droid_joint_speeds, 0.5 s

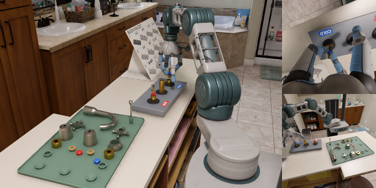R joints 63 -6 40 64 -1 76 -82, 394 -555 100, 0 0 -100, 91 42 0, 9, tips 0 -14 157, 98 0 156, 0 14 157, -97 0 156. Torso joints 586. Base. Camera 83 696 589, 31 -85 -43, -94 -34 -1

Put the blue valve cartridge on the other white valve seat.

[0.00, 0.00, 0.01, 0.02, 0.00, -0.03, 0.00, 1.00, 0.000, 0.000, 0.000, 0.000, 0.000, 0.000, 0.000, 0.000, 0.000, 0.000, 0.000, 0.000, 0.000, 0.000, 0.000, 0.000]
